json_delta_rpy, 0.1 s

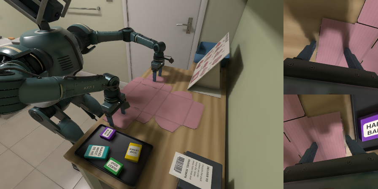R 413 -167 14, 2 3 -100, -29 -96 -3, 80. L 544 259 14, -1 -3 -100, -28 -96 3, 80. Base. Camera 643 -589 509, -20 77 -61, 97 23 -2

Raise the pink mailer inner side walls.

{"right": {"position": {"x": 1.0, "y": 2.3, "z": 1.5}, "grip": 0.73}, "left": {"position": {"x": -0.4, "y": -2.1, "z": 2.0}, "grip": 0.73}}
